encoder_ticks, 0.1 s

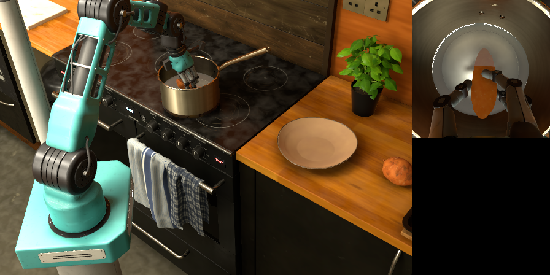R joints -61 36 94 9 41 115, 320 460 77, 17 7 -98, 49 -87 2, 40, tips 0 -22 122, 19 8 121, 0 32 123, -19 22 124. Camera 370 -972 1049, 0 77 -64, 100 -5 -6
1354,2461,3112,2150,2518,3355,40,0,-22,122,19,8,121,0,32,123,-19,22,124

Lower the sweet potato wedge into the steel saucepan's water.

1354,2461,3112,2150,2518,3355,41,0,-23,122,19,9,120,0,33,123,-19,23,123
